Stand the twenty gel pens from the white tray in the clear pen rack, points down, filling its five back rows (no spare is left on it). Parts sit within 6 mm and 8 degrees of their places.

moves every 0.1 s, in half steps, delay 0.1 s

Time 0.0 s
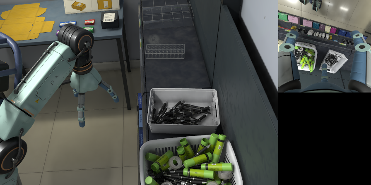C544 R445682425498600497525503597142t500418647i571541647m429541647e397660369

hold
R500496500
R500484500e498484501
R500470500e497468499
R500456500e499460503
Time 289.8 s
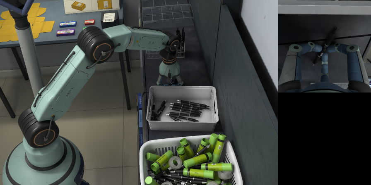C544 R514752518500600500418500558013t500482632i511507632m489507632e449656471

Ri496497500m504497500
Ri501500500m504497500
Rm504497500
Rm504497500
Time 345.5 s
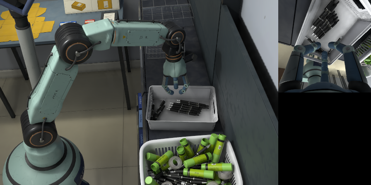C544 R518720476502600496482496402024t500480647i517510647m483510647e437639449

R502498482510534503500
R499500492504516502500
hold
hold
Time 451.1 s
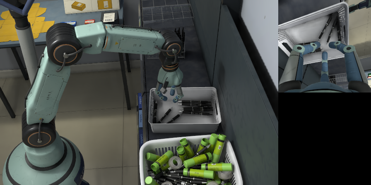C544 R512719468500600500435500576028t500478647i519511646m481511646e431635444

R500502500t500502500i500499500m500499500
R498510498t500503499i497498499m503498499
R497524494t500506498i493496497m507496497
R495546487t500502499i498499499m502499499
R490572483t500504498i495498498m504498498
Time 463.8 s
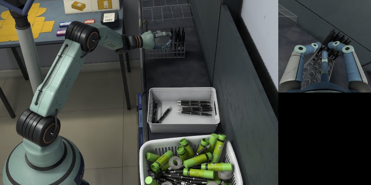C544 R518728581595511530530505405022t500481647i517510647m484510647e431667501

R498500498
R494500497
R485498494500502502500
R473496487502504502500
R469492473509510507500
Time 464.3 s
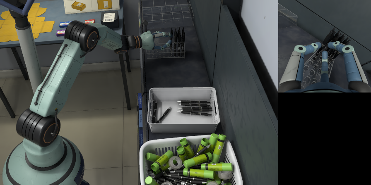C544 R516728580595512529529505404022t500481647i517510647m484510647e429665501

R469488450520520516500
R478486427534532524500
R490486406545546531500
R497486395555558536500
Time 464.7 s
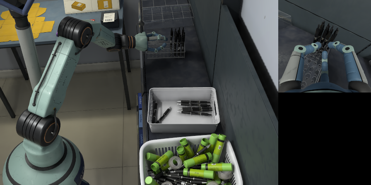C544 R510726567597520515510526404022t500481647i517510647m484510647e425656495

R500488389562566537500
R502488388565570533500
R506490388563574531500
R505490392561576529500
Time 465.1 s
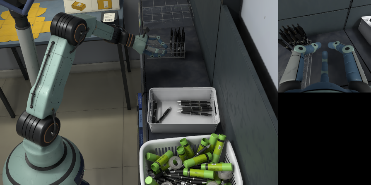C544 R509724543589544485458562433022t500481647i517510647m484510647e424647485

R505490394562578527500
R505490396560580522500
R505490396558582520500
R507490398556584520500
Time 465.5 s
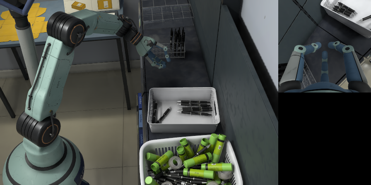C544 R509723519564569467426568499022t500481647i517510647m484510647e426641473

R507490398554586518500
R507490398552588518500
R505490400550588517500
R505490400548590517500
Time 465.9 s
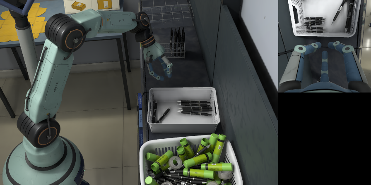C544 R508722498532590469442544568022t500481647i517510647m484510647e429637460

R505492400544592517500
R504492408540586516500
R502492420537576514500
R500494440527560511500
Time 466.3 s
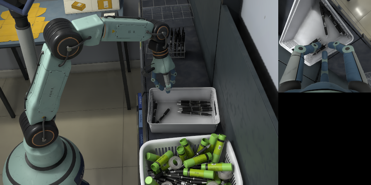C544 R508720478506599489496511599022t500481647i517510647m484510647e429634448

R500496460517540508500
R502498478510522503500
hold
hold
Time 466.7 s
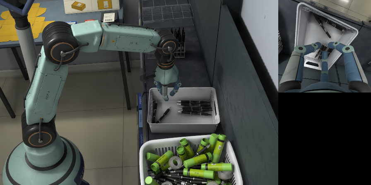C544 R508720471500600501523499597022t500481647i517510647m484510647e429634444

hold
R496516498500498502500
R490534495501494506500
R485560492505490509500
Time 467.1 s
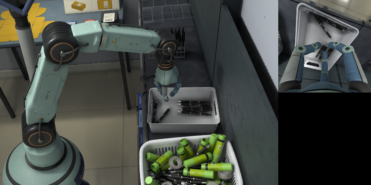C544 R508722470499600501521500598022t500481647i517510647m484510647e430634445

R481580490507486509500
R483586488507488509500
R485578492505492507500
R491562493
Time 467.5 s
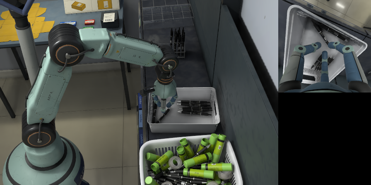C544 R504738468492600505513496599022t500481647i517510647m484510647e435637445

R495544491498502498500
R497528486493510491500
R498516482491514487500
R498508486493512489500
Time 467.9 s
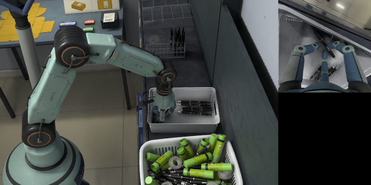C544 R503747466496600503517498599022t500481647i517510647m484510647e435637445

R499504492
R500502498498504498500m499500500
hold
hold
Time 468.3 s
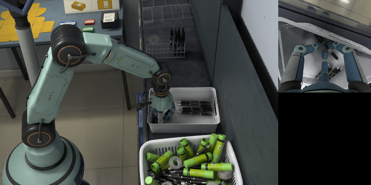C544 R503748464500600500522500598022t500481647i517509647m484510647e434636444

R500500500
R500498498
R497498494
R495500491
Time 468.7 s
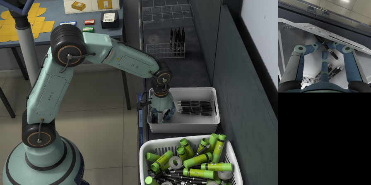C544 R503748464500600500522500598022t500481647i517509647m483510647e434636444

R495502493
R498502498
R500502500
hold
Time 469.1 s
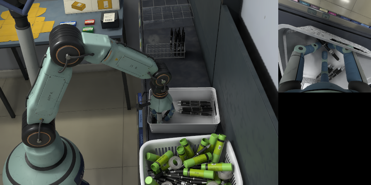C544 R502748463500600500522500598022t500481647i517510647m483510647e433636444

hold
Rt500505500i496498500m504497500
hold
Rt500505500m504497500
Rt500506500i501500500m505497500
Ri501500500m505498500
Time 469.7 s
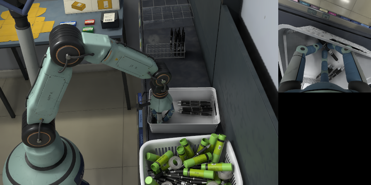C544 R502748463500600500522500598015t500485647i515509647m487507647e433636444

Rt500507500m505498500
Rt500507499m505497499
Rt500507499m505497499
Rt500506499m505497500
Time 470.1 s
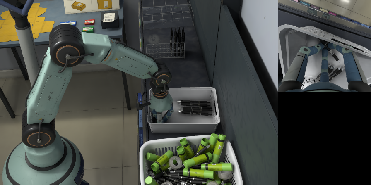C544 R502748463500600500522500598009t500491648i516510647m492505647e433636444

Rt500504498i496497498m502499499
Rt500506496i491494496m506496496
Rm506496495
Rt500507497i491493496m507496496
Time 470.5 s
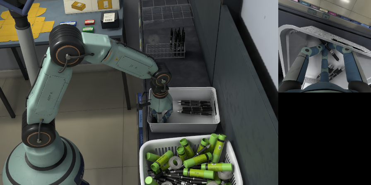C544 R502748463500600500522500598006t500493647i516510647m494504646e433636444

Rt500507497
hold
hold
R500500500
R500492500
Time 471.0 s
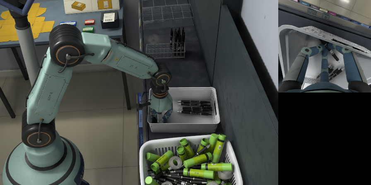C544 R502748463500600500522500598005t500493647i516510647m494504646e433636444

R500474500
R502448500i492495496
R502426500m506496496
R500412500
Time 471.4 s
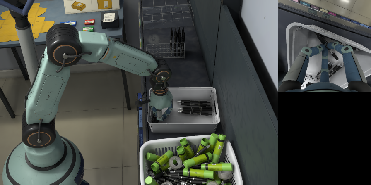C544 R502740463500600500522500598004t500493647i515508647m495504646e429634443

R500418500
R500440500t500507497i491495496m507495496
R500468500t500507496i490494495m508495495
R500488500t500506497i492496496m506496496
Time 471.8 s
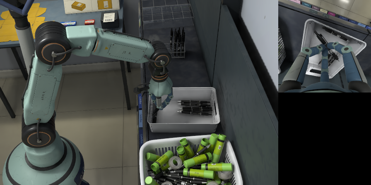C544 R502725463500600500522500598004t500494647i514508647m495504646e424631441

hold
hold
R501498512494492497500
R501494526487480495500
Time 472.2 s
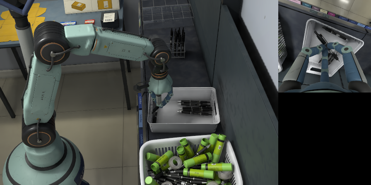C544 R502724463500600500521500598004t500494647i514509647m494504646e424631442

R499490546477466490500
R499488564467452484500
R501482585458440477500
R501478601453430471500t500506497i492495496m507495496
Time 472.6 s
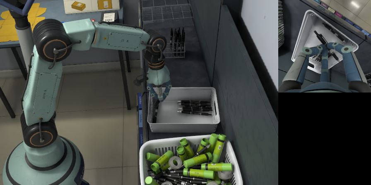C544 R502722473512598481493520598004t500494647i514509647m494504646e423632448

R503478607453428467500t500507496i491494495m508494495
R501482605453430465500t500508496i490494495m509494495
R501484605454432463500
R503486607454430461500
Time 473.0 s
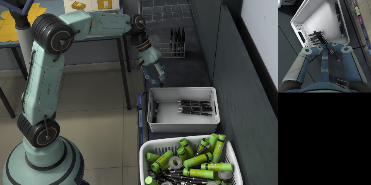C544 R504717495549579464457558569003t500494646i514508647m495504646e420633460

R505488607456432461500m509494494
R505490609458434459500
R505494609460436458500
R504498613462434456500
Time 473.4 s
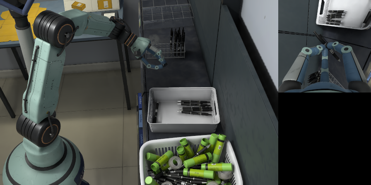C544 R506713519584549476455587521003t500494646i514508647m495504646e419637471

R506500617464432456500
R505504619466434456500
R507508621470434457500
R507512623474436457500
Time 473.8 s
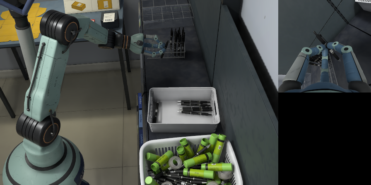C544 R508712547598517513486597480003t500494646i514508647m495504646e423644481

R505516607480444464500
R503516587485452470500
R504512559490464479500
R506508535496478485500
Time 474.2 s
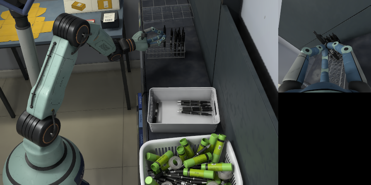C544 R508714570587498549521592467003t500494646i514508647m495504646e429652488

R506504515499490492500
hold
R502500496500498500500
hold
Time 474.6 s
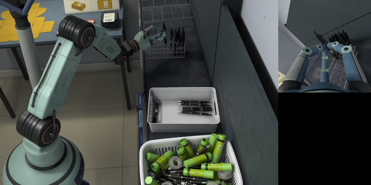C544 R508715574583494555527591468003t500494646i514508647m495504646e431653488

hold
hold
hold
R508502505
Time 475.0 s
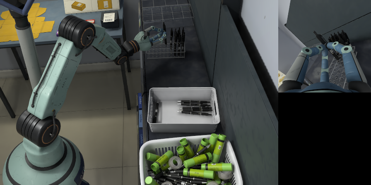C544 R509715574583494555527591468003t500494646i514508647m495504646e431653488

R515504510
R523510512502502500500
R529514515
R523520512502500500500
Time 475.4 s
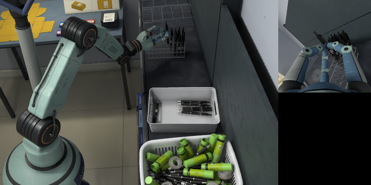C544 R513717576584494555527591468003t500494646i514508647m495504646e433657490

R513524507
R506528503
R504528502500500502500
R504524502495500506500
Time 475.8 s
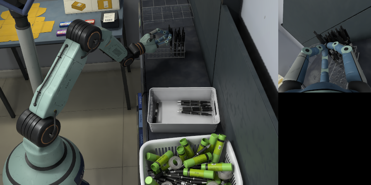C544 R515723577583494555527591469003t500494646i514508647m495504646e436661493

R504518502495500508500
R504514502495500508500
R504516502495500508500
R502512502
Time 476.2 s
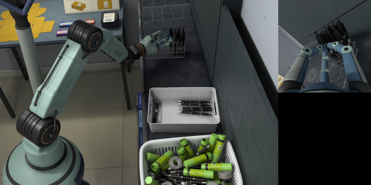C544 R516727578584501555522591466003t500494646i514508647m495504646e436662493

R502508500498500502500
R500506500
hold
hold
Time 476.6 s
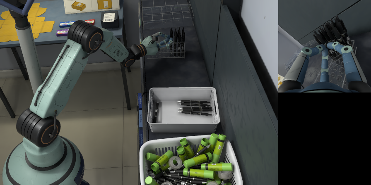C544 R516728578584502555521591465003t500494646i514508647m495504646e436662493

R500500500
Rt500507496
Rt500502497i493496496m504497496
Rt500493499i498499498m495502499
Rt500487501i502501500m489505501
Rt500488501i503502500m489506501
